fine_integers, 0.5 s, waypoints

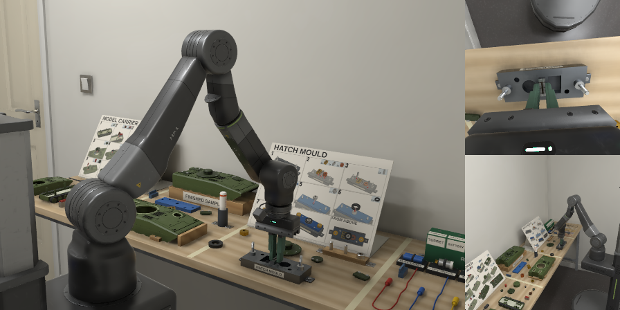R 504 -152 39, 0 0 -100, -12 99 0, 11. Base. Camera -489 -840 593, 74 64 -22, 66 -75 2
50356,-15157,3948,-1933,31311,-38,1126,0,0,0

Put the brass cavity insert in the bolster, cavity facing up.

50332,-15197,3899,-1942,31324,-33,2328,2,19,1
